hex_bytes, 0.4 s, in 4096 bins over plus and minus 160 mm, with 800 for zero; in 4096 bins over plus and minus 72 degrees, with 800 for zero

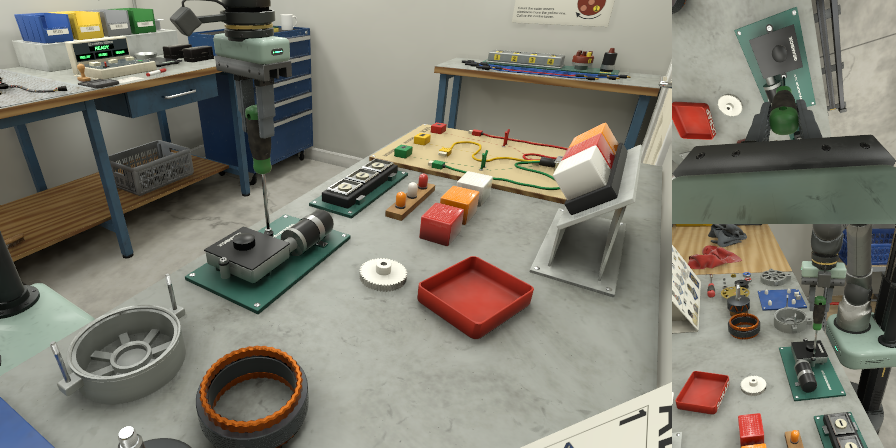R -114 188 636, 0 100 0, -71 0 70, 31. Base. Camera 415, 0 48 88, 100 0 0

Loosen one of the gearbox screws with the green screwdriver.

7F27E77FE8007FF28FCDD800800800
